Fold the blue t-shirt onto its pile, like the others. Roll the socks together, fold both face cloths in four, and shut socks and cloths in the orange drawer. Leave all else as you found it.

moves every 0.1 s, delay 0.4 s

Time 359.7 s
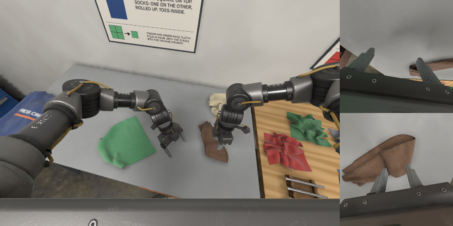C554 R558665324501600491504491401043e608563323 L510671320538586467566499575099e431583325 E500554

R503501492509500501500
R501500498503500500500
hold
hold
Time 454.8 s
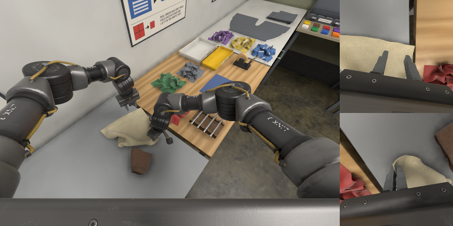C554 R480676340482597515437500422004e549583325 L444665381492599513582499557039e417569328 E500554

hold
hold
L507509502503498496500
L512520503506497493500
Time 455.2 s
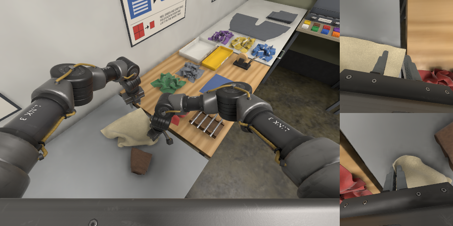C554 R480676340481597515437500422004e549584325 L447667386490599514581500559039e428571329 E500554

L509528502505498494500
L504528502503499497500
L502519501
L502506501
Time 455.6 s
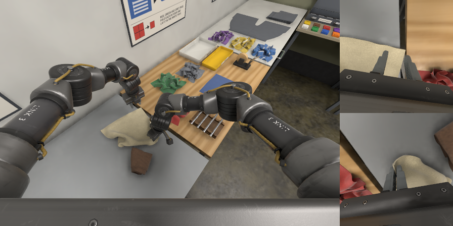C554 R480676340481597515437500422004e550584325 L447667387491598515581499559039e427573328 E500554

hold
hold
hold
L500501500
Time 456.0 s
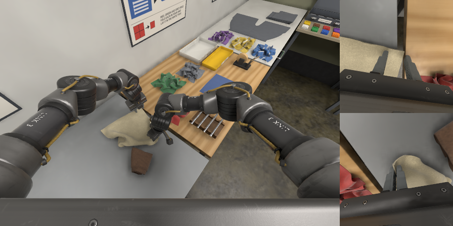C554 R480676340481597515437500422004e550584325 L451679387497598520579490561039e429580326 E500554

hold
L501502500
L500502500
hold
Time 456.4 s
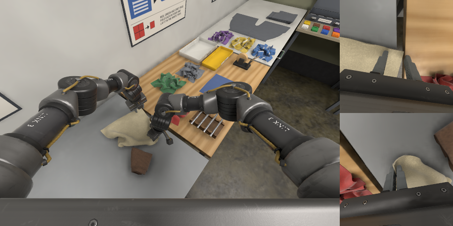C554 R480676340481597515437500422004e550584326 L450679388497598521579490561039e429580326 E500554

L500501500
hold
L500501500
hold
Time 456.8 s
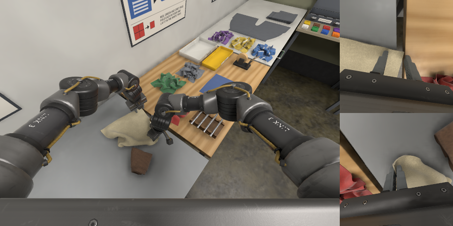C554 R480676340481597515437500422004e550584325 L450680388497598521579490561039e429581326 E500554

hold
L497501498
L492501494500500499500
L489502491
L488502491
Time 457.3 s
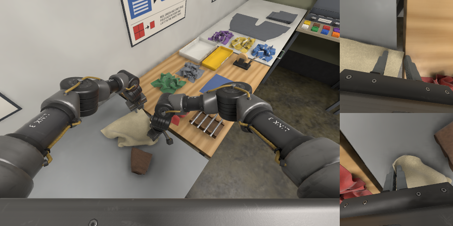C554 R480676340481597515437500422004e550584326 L450680388497598520579490561039e430581326 E500554

L490503492
L492503495499499500500
L494503495497499502500
L494503496495499506500
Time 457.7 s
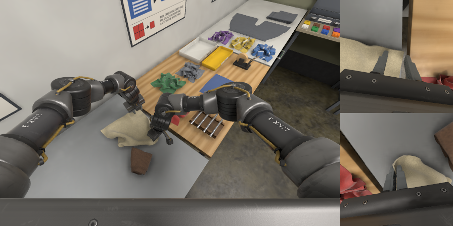C554 R480676340481597515437500422004e550584326 L447680385498598521578489561039e424581326 E500554

L495503496494498508500
L496503497493497509500
L497502497494498507497
L499500498497499504500
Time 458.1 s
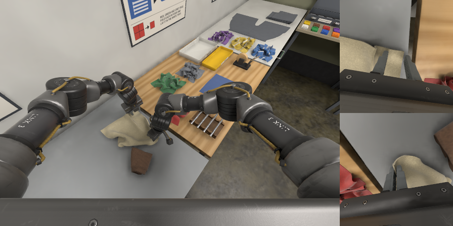C554 R480676340481597515437500422004e550584326 L444681383495598518578493562039e421580325 E500554

hold
hold
hold
hold
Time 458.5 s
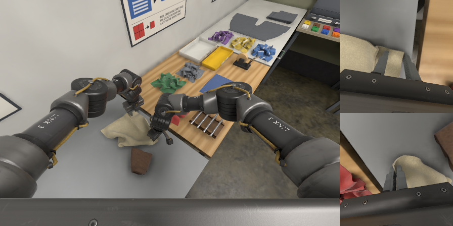C554 R480676340481597515437500422004e549584325 L443681382484598509576506564036e436582326 E500554

hold
L500501500500500500503
L500502500
L500503500
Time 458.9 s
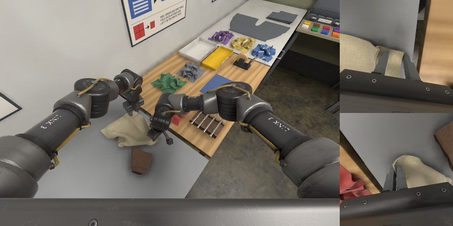C554 R480676340481597515437500422004e550584326 L443681382484598508576507565036e439582326 E500554

hold
L500503500500500500497
hold
hold
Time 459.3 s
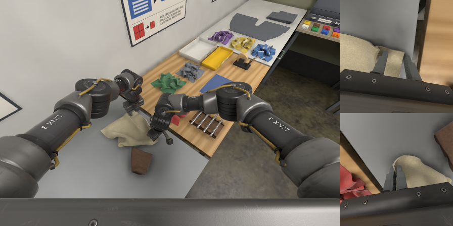C554 R480676340481597515437500422004e550584326 L443681382484598508576507565039e439582326 E500554

hold
hold
L499502499500500500495
L498503499
